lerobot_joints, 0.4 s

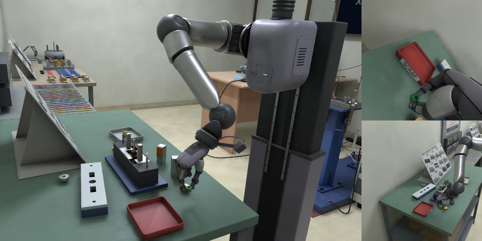R joints 99 4 47 106 48 67 -48, 436 54 42, 0 0 -100, 99 -15 0, 3, tips 13 29 104, 13 52 105, 6 38 53, -8 36 47. Torso joints 826. Base. Camera 886 547 436, -61 -73 -31, -78 63 5
{"j1.pos": 98.5, "j2.pos": 3.5, "j3.pos": 46.5, "j4.pos": 106.4, "j5.pos": 48.1, "j6.pos": 66.5, "j7.pos": -48.3, "grip.pos": 4, "thumb_x.pos": 12.9, "thumb_y.pos": 29.1, "thumb_z.pos": 104.2, "index_x.pos": 12.9, "index_y.pos": 51.8, "index_z.pos": 104.9, "middle_x.pos": 5.5, "middle_y.pos": 37.8, "middle_z.pos": 52.7, "ring_x.pos": -8.2, "ring_y.pos": 35.6, "ring_z.pos": 46.5, "t1.pos": 826.4, "forward.pos": 0.0, "left.pos": 0.0, "turn_left.pos": 0.0}

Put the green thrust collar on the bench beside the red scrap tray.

{"j1.pos": 93.9, "j2.pos": 1.1, "j3.pos": 44.3, "j4.pos": 102.1, "j5.pos": 44.9, "j6.pos": 65.4, "j7.pos": -46.2, "grip.pos": 0, "thumb_x.pos": 14.3, "thumb_y.pos": 41.3, "thumb_z.pos": 99.5, "index_x.pos": 14.7, "index_y.pos": 39.8, "index_z.pos": 101.0, "middle_x.pos": 5.5, "middle_y.pos": 37.3, "middle_z.pos": 53.4, "ring_x.pos": -8.2, "ring_y.pos": 35.7, "ring_z.pos": 46.4, "t1.pos": 826.4, "forward.pos": 0.0, "left.pos": 0.0, "turn_left.pos": 0.0}
